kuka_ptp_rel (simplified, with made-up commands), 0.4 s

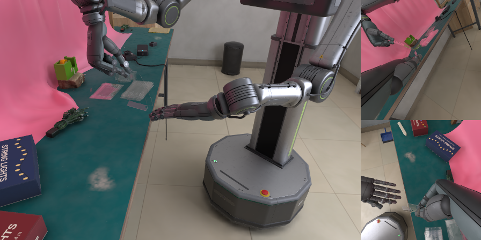R joints 55 12 57 31 -111 20, 719 -166 926, -65 24 -72, 75 10 -65, 0, tips 18 48 149, 19 63 150, 8 53 76, -12 51 68, -26 49 62. L joints 28 1 76 47 -80 -73, 659 55 762, 14 -18 -97, -16 97 -20, 35, tips 66 -123 88, 32 -170 115, 5 -182 121, -21 -172 116, -47 -146 101. Torso joints 764. Camera 1132 518 1232, -59 -61 -52, -73 68 3

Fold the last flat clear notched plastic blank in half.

R: PTP_REL {A1 3.93, A2 -0.34, A3 -11.22, A4 -0.67, A5 8.79, A6 -4.04}
